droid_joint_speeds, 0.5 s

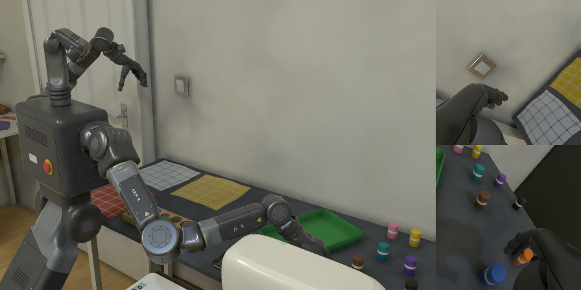R joints -19 53 45 83 39 -68 20, 285 -738 87, -1 0 -100, 62 -78 0, 59, tips 15 10 124, 24 84 125, 6 84 126, -10 40 66, -21 39 59. L joints 99 48 -51 113 80 -109 53, 418 201 445, 0 0 -100, -99 10 0, 96, tips 15 12 123, 21 -106 124, 4 -106 125, -13 -107 122, -28 -104 102. Torso joints 327. Base. Camera -624 -1225 831, 69 63 -35, 68 -74 0

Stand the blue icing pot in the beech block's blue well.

[0.04, -0.02, -0.07, -0.07, -0.02, 0.08, -0.01, 0.46, 0.000, 0.007, 0.000, 0.000, -0.004, 0.000, 0.000, -0.006, -0.001, 0.000, 0.000, 0.000, 0.000, 0.000, 0.000, 0.00, 0.00, 0.00, 0.00, 0.00, 0.00, 0.00, 0.00, 0.000, 0.000, 0.000, 0.000, 0.000, 0.000, 0.000, 0.000, 0.000, 0.000, 0.000, 0.000, 0.000, 0.000, 0.000, 0.000, 0.000, 0.000, 0.000]
